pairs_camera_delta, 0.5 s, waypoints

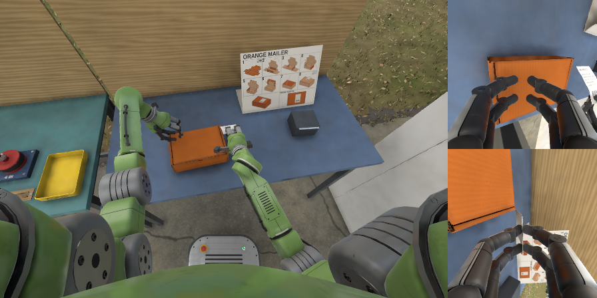R 33 -72 799, -16 -53 84, -9 -84 -54, 0, tips 18 -5 146, 18 6 146, -18 6 146, -18 -5 145. L -209 -66 826, 41 37 84, 88 -39 -26, 14, tips 18 15 147, 18 -15 147, -18 -15 147, -18 15 147. Base. Head 0 60. Camera 1598, 0 -50 -87

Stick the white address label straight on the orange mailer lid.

R: position x=-116 y=+16 z=-4 rotation rx=-0.4 ry=-1.4 rz=-1.9 thumb thumb_x=+0 thumb_y=+7 thumb_z=-3 index index_x=+0 index_y=-13 index_z=-7 middle middle_x=+0 middle_y=-11 middle_z=-5 ring ring_x=+0 ring_y=+9 ring_z=-4 | L: position x=+0 y=+0 z=+0 thumb thumb_x=+0 thumb_y=+0 thumb_z=+0 index index_x=+0 index_y=+0 index_z=+0 middle middle_x=+0 middle_y=+0 middle_z=+0 ring ring_x=+0 ring_y=+0 ring_z=+0 | base forward=+0 left=+0 turn_left=+0.0 | head pan=+0.1 tilt=+0.0
